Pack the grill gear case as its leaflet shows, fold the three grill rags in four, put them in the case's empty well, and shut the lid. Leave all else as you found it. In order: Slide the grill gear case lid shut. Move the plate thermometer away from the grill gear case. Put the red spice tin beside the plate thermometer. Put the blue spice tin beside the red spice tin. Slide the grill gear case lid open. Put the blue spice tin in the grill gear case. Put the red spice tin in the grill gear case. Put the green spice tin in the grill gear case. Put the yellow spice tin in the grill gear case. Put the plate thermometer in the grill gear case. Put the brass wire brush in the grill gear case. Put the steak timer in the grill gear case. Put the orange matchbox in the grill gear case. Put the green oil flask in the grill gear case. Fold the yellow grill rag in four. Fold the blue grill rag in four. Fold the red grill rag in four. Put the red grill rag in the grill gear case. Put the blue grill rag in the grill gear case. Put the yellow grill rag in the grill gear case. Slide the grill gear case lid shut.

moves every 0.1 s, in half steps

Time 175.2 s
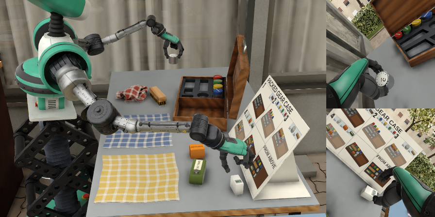C527 R553697523515599503597485520047t515516625i524578626m507578626r490540566l478539559e446660545 L508687765505600500400505501045t515484624i524424625m506425625r490458556l478458551e403669764

L528492417498526499500e532496482
L531498409498530499500
L533498404498532499500
L534498397501532498500
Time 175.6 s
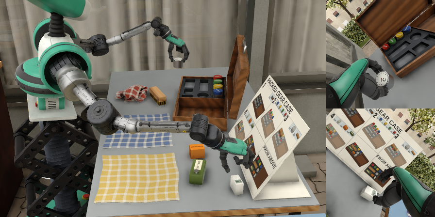C527 R553697523515599503597485520047t515516625i524578626m507578626r490540566l478539559e446660545 L515686746505600499402505521045t515484624i524424625m506425625r490458556l478458551e411668759

L534498397501532498500
L533500399498534499500
L533500399498534499500
L535500400499532497500
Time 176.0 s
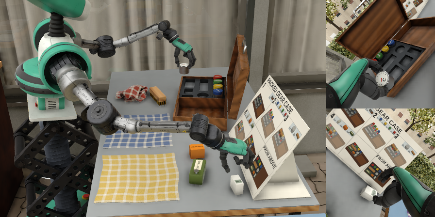C527 R553697523515599503597485520047t515516625i524578626m507578626r490540566l478539559e446660545 L522686725504600497410505543045t515484624i524424625m506425625r490458556l478458551e421667750

L535498400499532497500
L531498403501532498500
L531498409501530498500
L531502416500524500500
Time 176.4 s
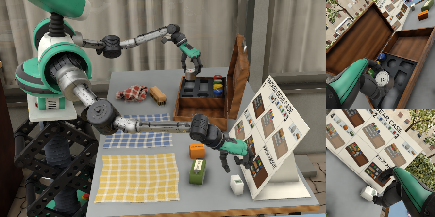C527 R553697523515599503597485520047t515516625i524578626m507578626r490540566l478539559e446660545 L529686705505600497422506562045t515484624i524424625m506425625r490458556l478458551e431663738

L533506423498520499500
L536512430499514497500
L540520438e531458433
L537526452501502498500e525456439
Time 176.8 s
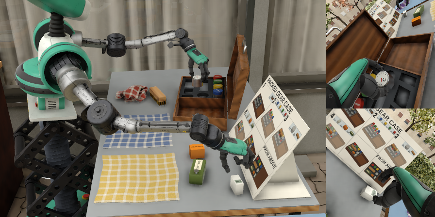C527 R553697523515599503597485520047t515516625i524578626m507578626r490540566l478539559e446660545 L536689690504600496429506570045t515484624i524424625m506425625r490458556l478458551e438656724

L527530467e517462449
L514532486e509484469
L505524498e504500489
L501516503e500506500
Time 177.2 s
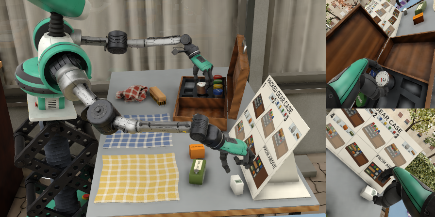C527 R553697523515599503597485520047t515516625i524578626m507578626r490540566l478539559e446660545 L540695686504600496429506570045t515484624i524424625m506425625r490458556l478458551e440651716

hold
hold
L498498499
hold
